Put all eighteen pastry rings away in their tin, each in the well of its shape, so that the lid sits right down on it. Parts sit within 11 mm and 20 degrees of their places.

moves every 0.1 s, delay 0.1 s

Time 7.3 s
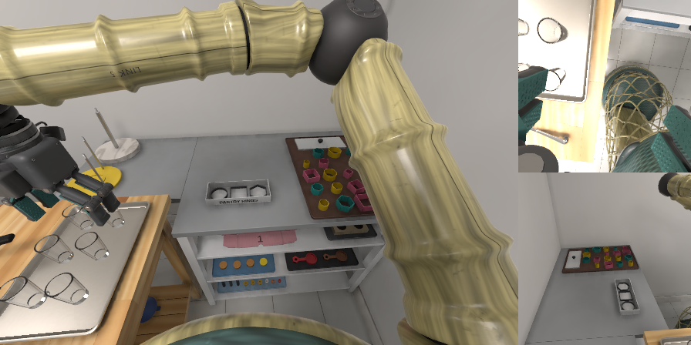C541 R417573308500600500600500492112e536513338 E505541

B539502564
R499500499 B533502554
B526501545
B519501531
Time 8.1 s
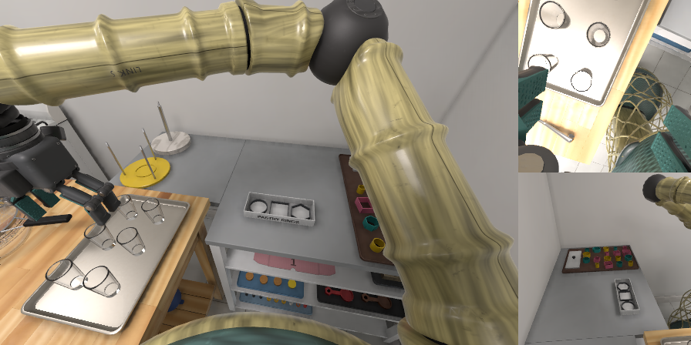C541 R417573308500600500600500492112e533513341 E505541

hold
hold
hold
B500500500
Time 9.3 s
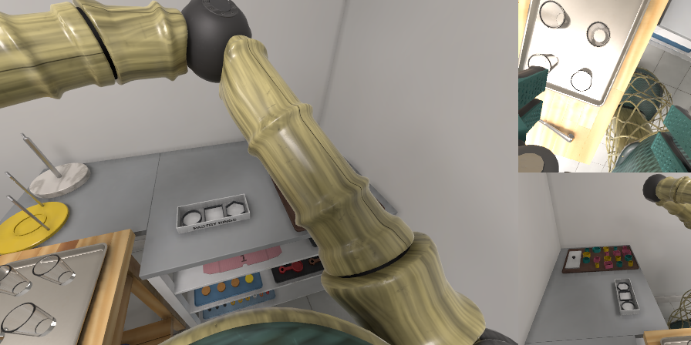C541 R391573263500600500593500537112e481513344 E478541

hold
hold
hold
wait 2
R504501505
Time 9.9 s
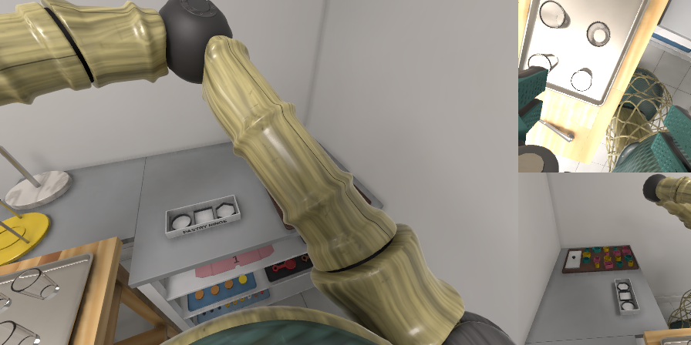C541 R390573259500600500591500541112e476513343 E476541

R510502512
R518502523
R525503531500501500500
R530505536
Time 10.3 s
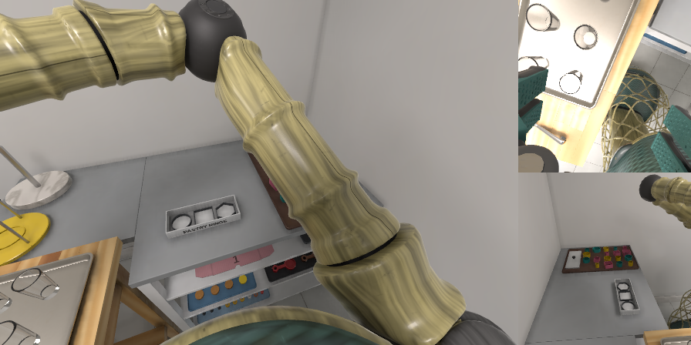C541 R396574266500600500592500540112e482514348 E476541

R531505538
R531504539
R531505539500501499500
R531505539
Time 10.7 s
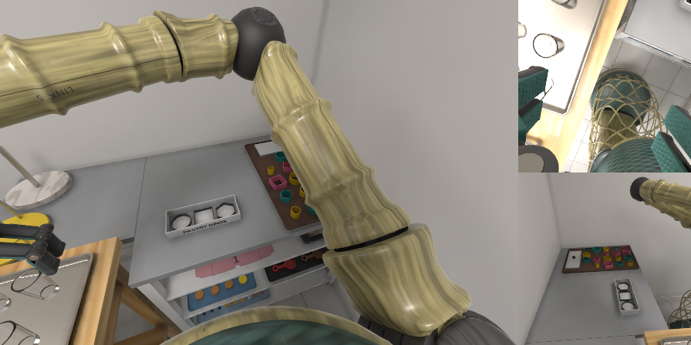C541 R411577285500600500592500539112e504518363 E476541

R531505539
R531505540500501500500
R531505539
R530504537
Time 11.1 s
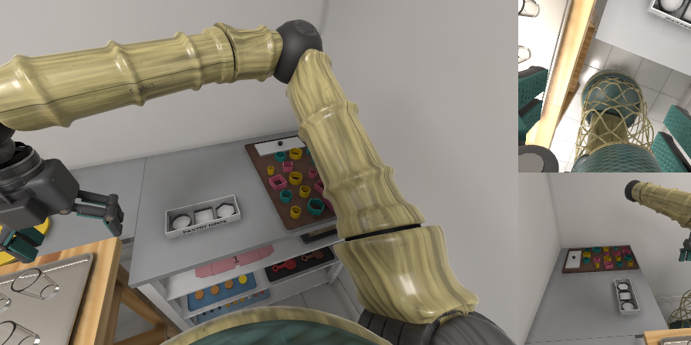C541 R425579303499600500592501538112e524523373 E476541

R526503533501501499500
R519503524
R511502515
R505501506
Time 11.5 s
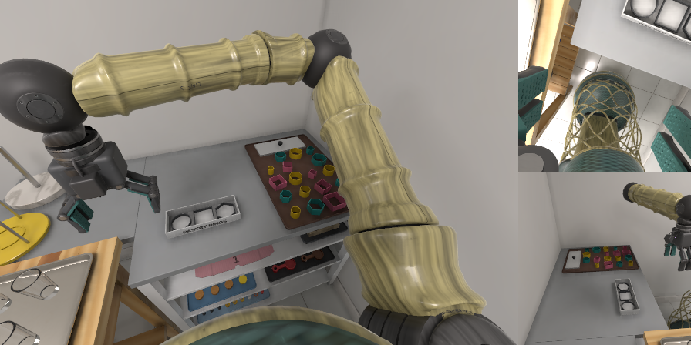C541 R433580314500600500593500537112e536526376 E476541

hold
hold
hold
hold
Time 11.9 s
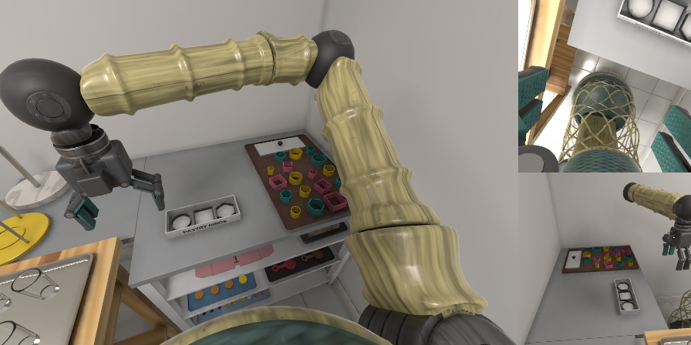C541 R434581315500600500593500537112e538526376 E476541

R499501501
R498502502501501500500
R496505503501502501500
R494508505502503502500e500497499
R493511509503504503500e501493497
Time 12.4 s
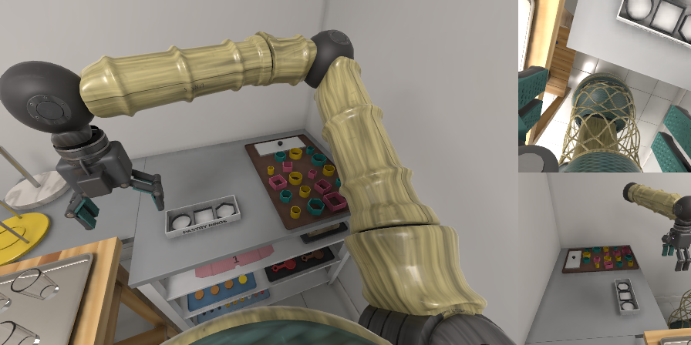C541 R433582316500600501593500536112e538527376 E476541

R491512511504505503500e501491496
R490514514504505503500e501489495
R490517517505506504500e502487494
R489518520506507505500e502487494
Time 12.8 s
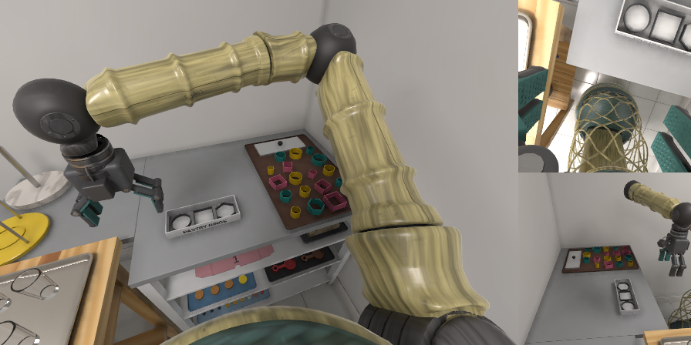C541 R429588322495600508596502528112e538521374 E476541

R490519523507507506500e502485493
R490520527507507506500e503483492
R491521530508507507500e503482491
R493521533508506508500e504482490
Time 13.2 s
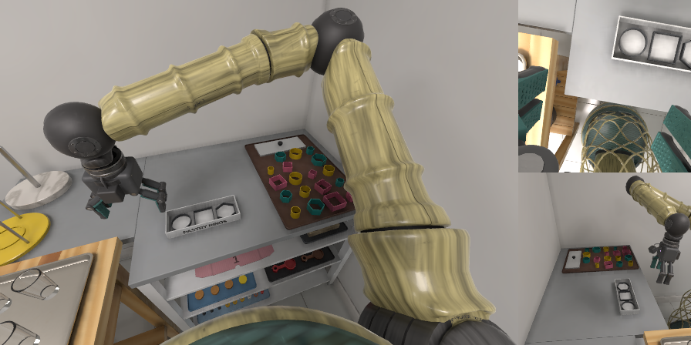C541 R424597333488598518598508518112e539515371 E476541

R496521537508506508500e505480489
R498520540509506508500e505479488
R501518543509505508500e505478486
R505516545509504508500e506477485
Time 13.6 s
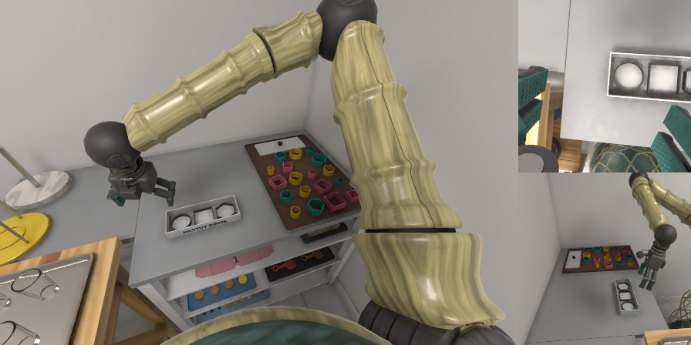C541 R422606348481593530598517511112e540509367 E476541

R509514546509504508500e506477485
R514513548508503507500e506477484
R517510547508502507500e507477483
R519507547507501507500e506477482
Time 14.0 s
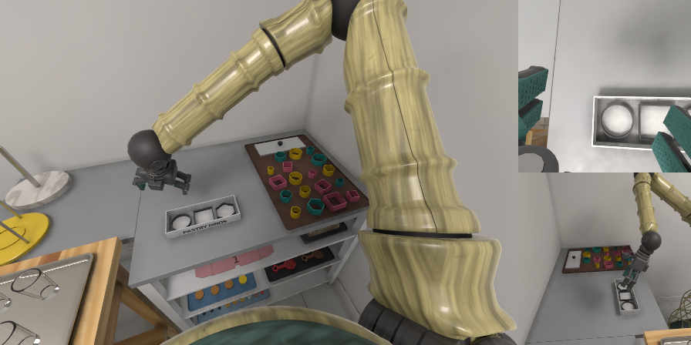C541 R427613371471585544596528509112e544497359 E476541

R518505546506499508500e504477481
R516503544505496508500e501478480
R517501541504494507500e499479480
R518499534501493506500e498480481
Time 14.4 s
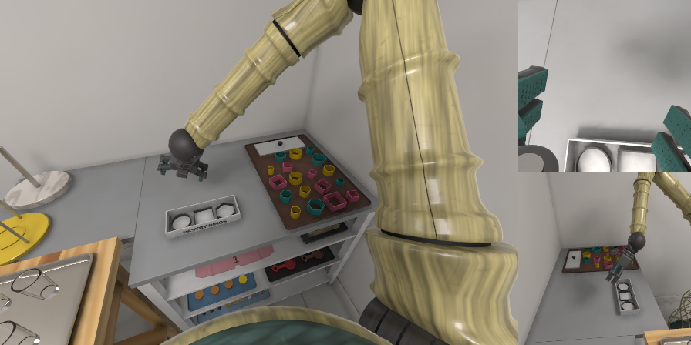C541 R433615389461578549592537514112e545489353 E476541

R517499526499491504500e497483483
R516499519497490502500e497486485
R518500514496490500500e496487486
R520501509494490498500e495488487
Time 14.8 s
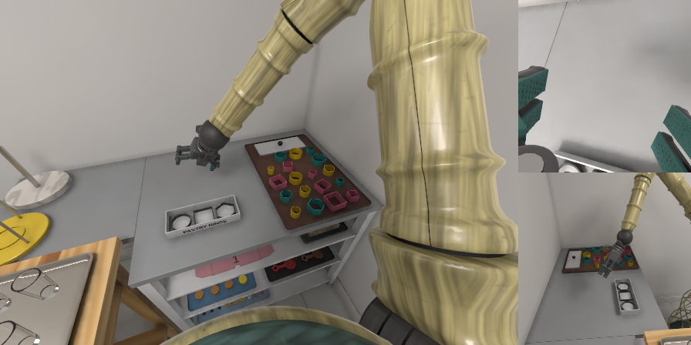C541 R442615402449576541586544527112e544481344 E476541

R525502506493490495500
R531503505493491492500
R536502505492492491500e494490488
R540502503492494489500e497491489
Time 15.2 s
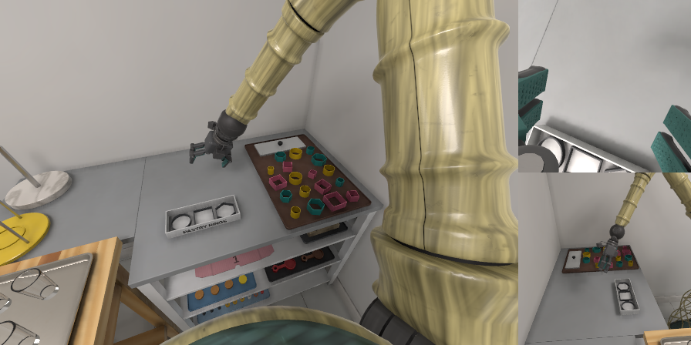C541 R452616405450582527585541535112e543478341 E476541

R544502503492496487500e495492489
R545500504493497486500e494492489
R545498503493498486500e494492490
R545497503494499486500e494493491
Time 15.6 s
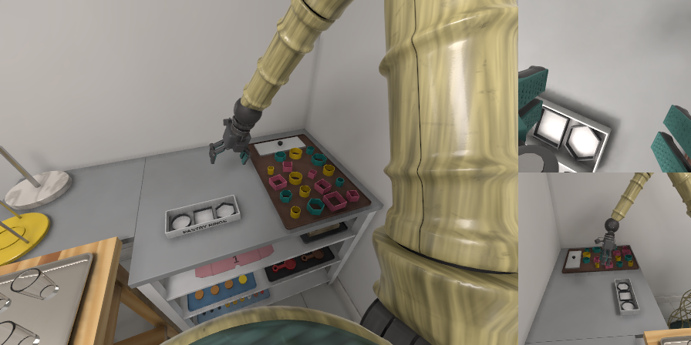C541 R471616407464592513588529537112e543474336 E476541

R544495503494500486500e494494491
R541494502495501487500e494495492
R538494502496501488500e495495493
R533493502497501489500e495496494
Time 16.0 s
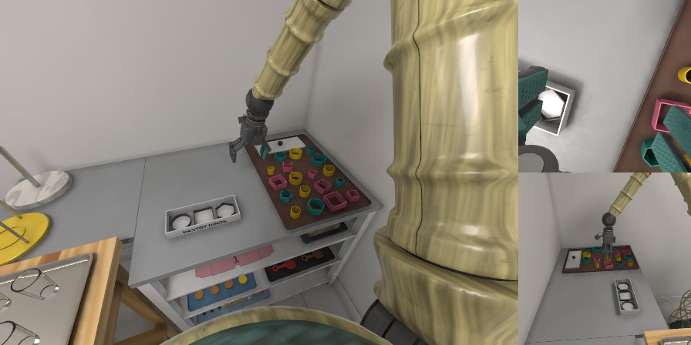C541 R493614408485599504593513535112e542471332 E476541

R528493502497501491500e495497495
R522494501498501493500e496498496
R516496500499501494500e497498497
R510497500499501496500
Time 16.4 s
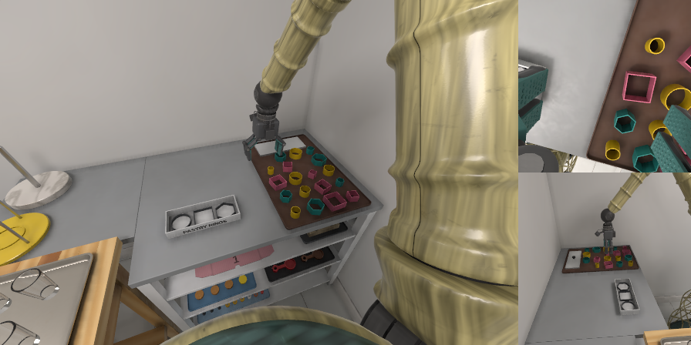C541 R505612409497600501595503533112e542470330 E476541

R505498500
R501500500500500499500
hold
R499500500
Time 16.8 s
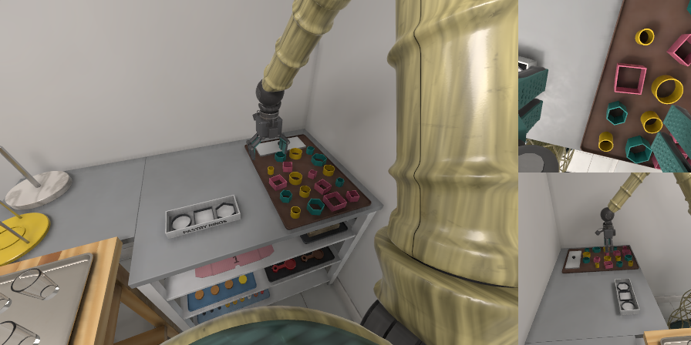C541 R507611409500600500595500532112e541470330 E476541

hold
R500501502500500500460
R501506506500500500460
R503513513500500500460
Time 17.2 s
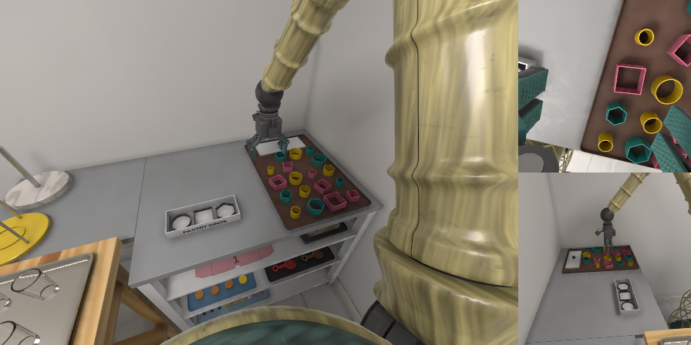C541 R507612410500600500595500532109e541470331 E476541

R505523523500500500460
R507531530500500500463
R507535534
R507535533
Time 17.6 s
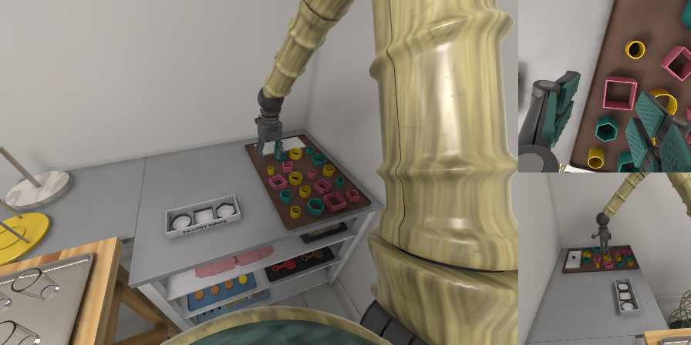C541 R510623421500600500595500532042e540481344 E476541

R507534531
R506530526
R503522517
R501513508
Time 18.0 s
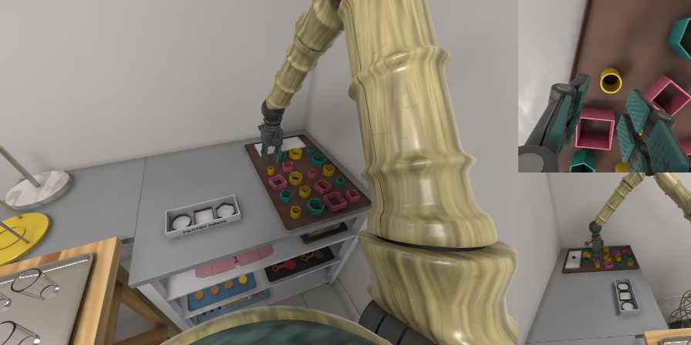C541 R512636433500600499595500532042e540491354 E476541

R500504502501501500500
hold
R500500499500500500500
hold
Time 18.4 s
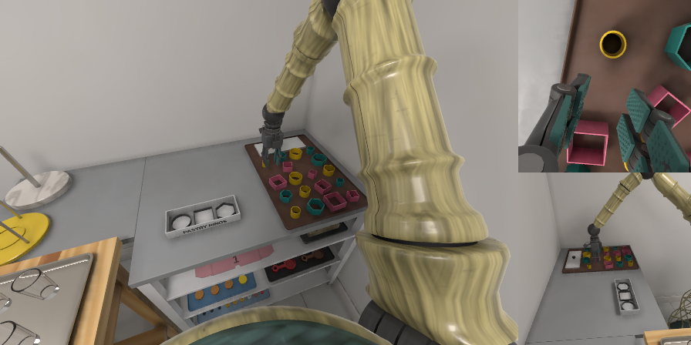C541 R513639435500600500595500531042e540494357 E476541

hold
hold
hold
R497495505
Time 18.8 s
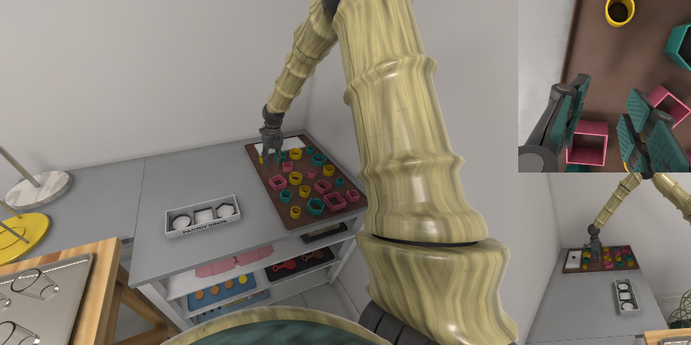C541 R513639435500600500595500531042e540494357 E476541

R494492512
R489495524
R485500532
R487505528
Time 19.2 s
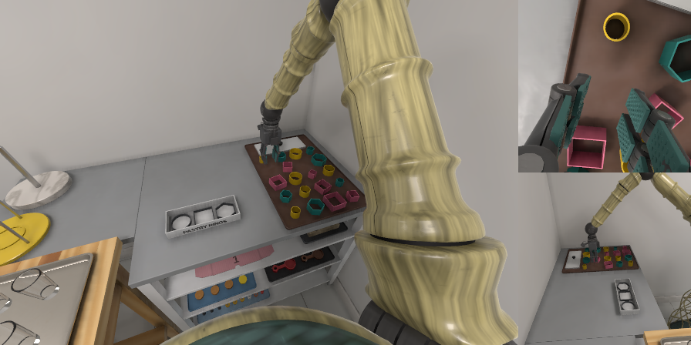C541 R509637443500600500595500531042e537499361 E476541

R492506517
R497503507
hold
hold
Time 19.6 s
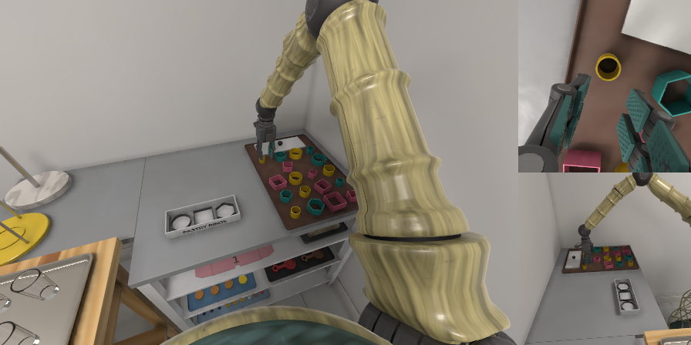C541 R506639449500600499595500531042e535503363 E476541

hold
R498498502
R497496506
R494497512
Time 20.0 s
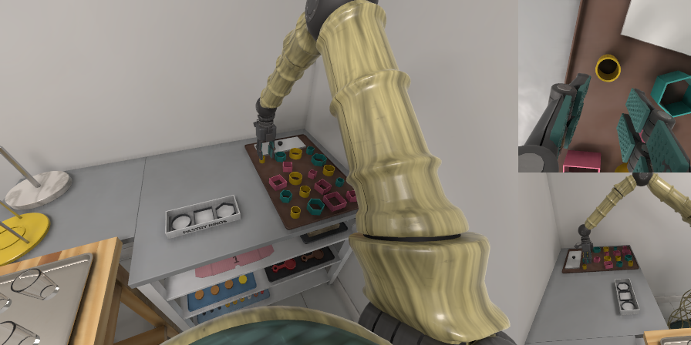C541 R506639450500600500595500531042e535503363 E476541

R492500516
R493502514
R495503509
hold
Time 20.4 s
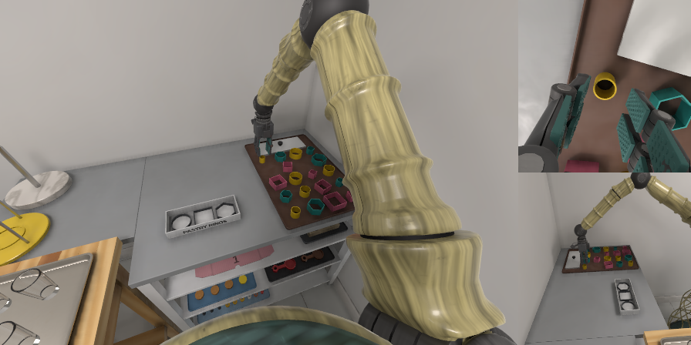C541 R503639455500600499595500531042e534507365 E476541

hold
hold
hold
R500504500
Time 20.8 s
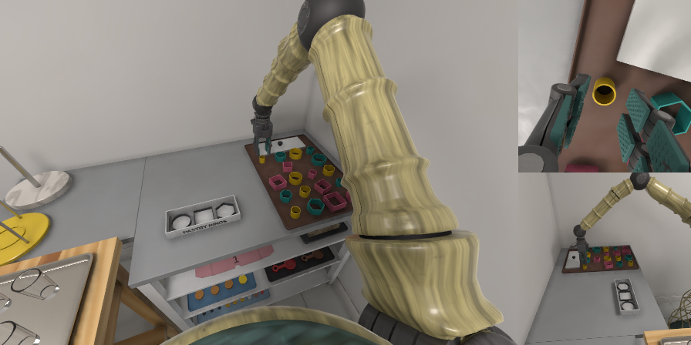C541 R503639456500600500595500531042e533508366 E476541

R500510500500499499500
R499515500
R499517499
R500513499
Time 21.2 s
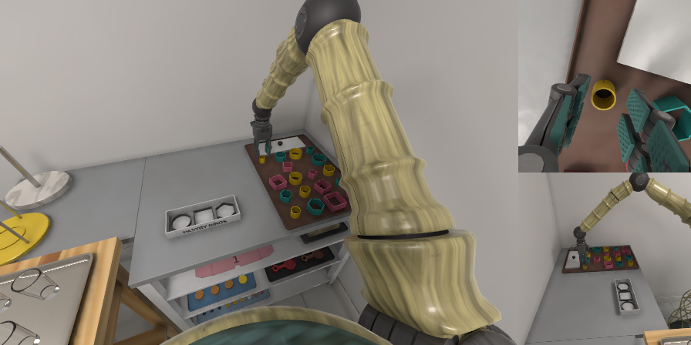C541 R503643456501600500595500532042e532510367 E476541

R500508500
hold
hold
R500499499501500500480
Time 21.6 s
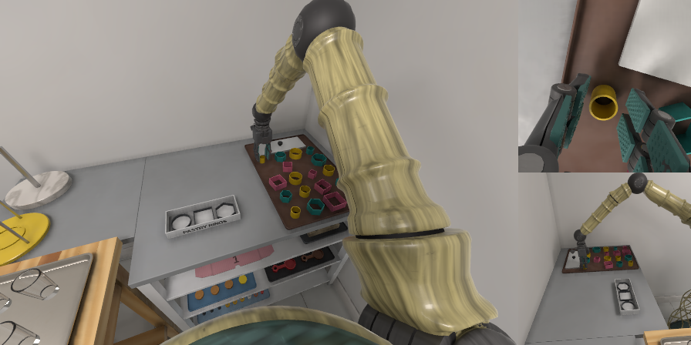C541 R503647456501600500595500532042e532513369 E476541

hold
hold
hold
hold
hold
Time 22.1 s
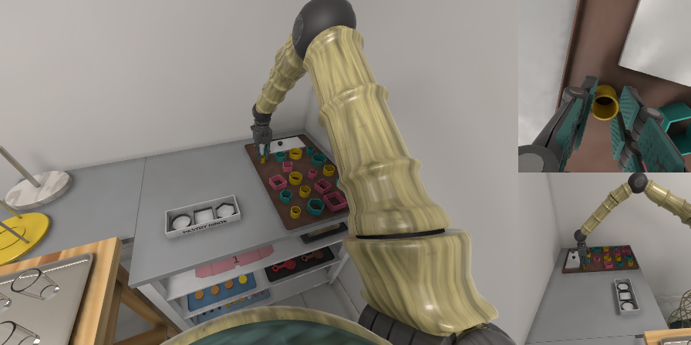C541 R503647456501600500595499532026e532512368 E476541

R499493500
R499485499
R497477497
R494473492
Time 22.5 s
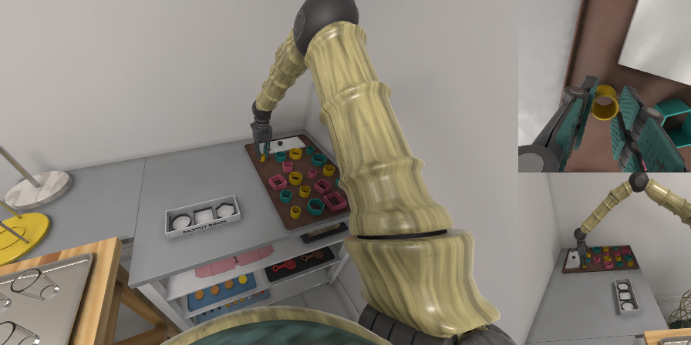C541 R502642456500600501595499532026e532509366 E476541

R484478481
R474485469
R469490462e485479481
R467492460499500500500
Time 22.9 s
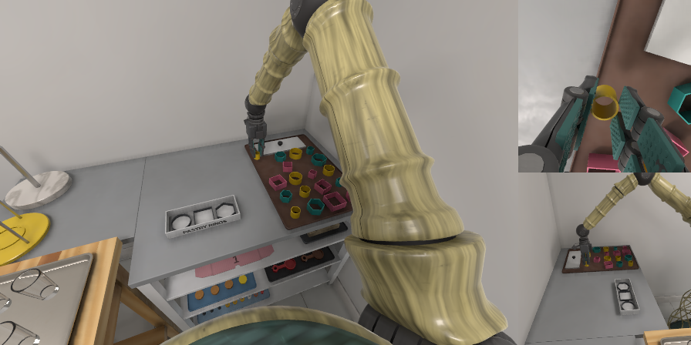C541 R493634444501600501595499532026e527499358 E476541

R466494459
R466496459
R466497459
R466497459
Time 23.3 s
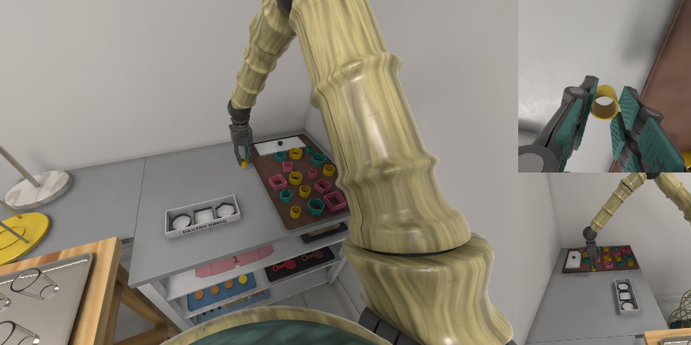C541 R478632425500600500595499532026e517491349 E476541

R467498460
R467498460
R466499459
R466499459
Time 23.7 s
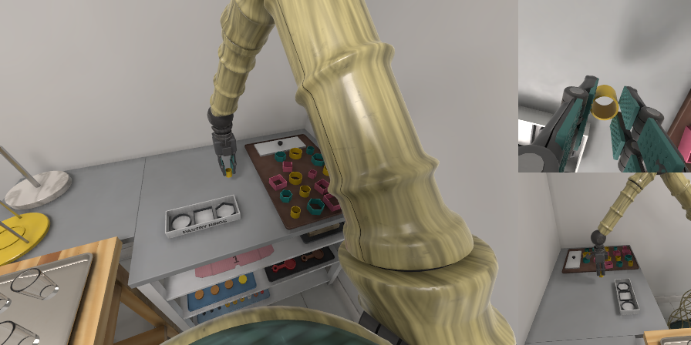C541 R463632407500600500595500532026e507485339 E476541

R467499459
R466500459500500500500
R466500460
R467501460
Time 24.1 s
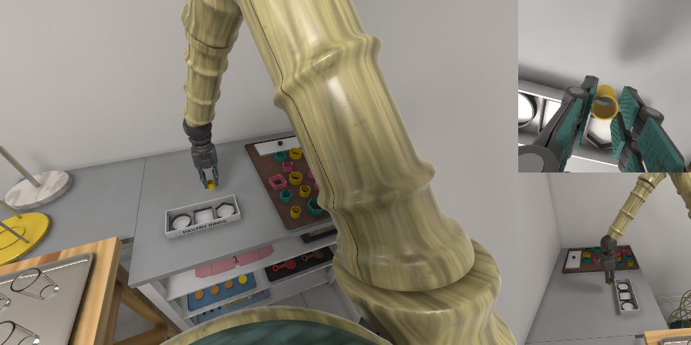C541 R450632391501600500595499532026e498483330 E476541

R466502459
R467503459
R469505462e484500486
R471506466e490501493
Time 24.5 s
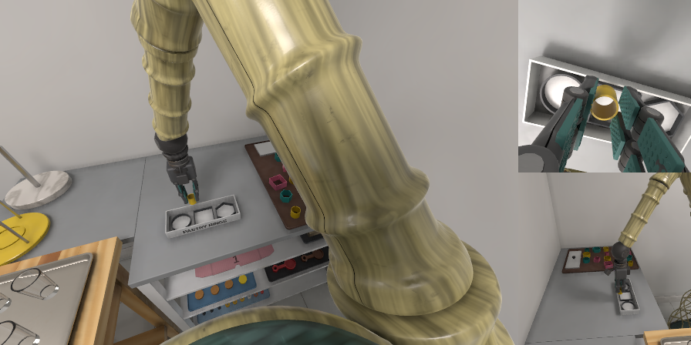C541 R435633373501600500595499532026e487481319 E476541

R479507476e496503501
R489507486e501504506
R495504493e503502507
Re502501504
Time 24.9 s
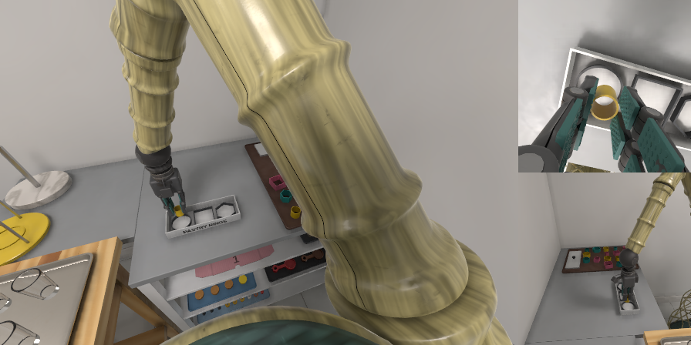C541 R427637363500600500595500532026e484483319 E476541

hold
hold
hold
R500501499
R499501497
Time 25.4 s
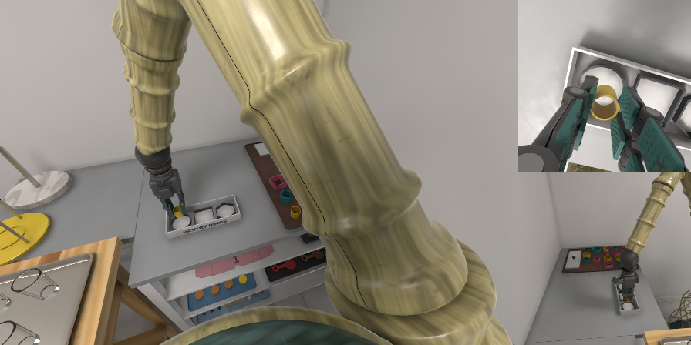C541 R427637363500600500595500532026e485483319 E476541

R499502496
R499502496
R500503497
R500503499
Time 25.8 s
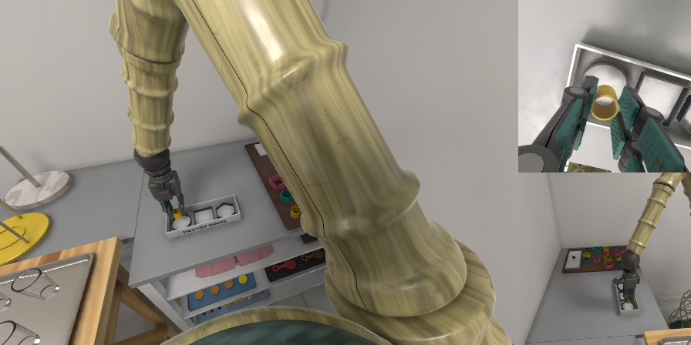C541 R427638362500600500595500532026e484483318 E476541

R500504500
R500504500
R500504500
R500504500
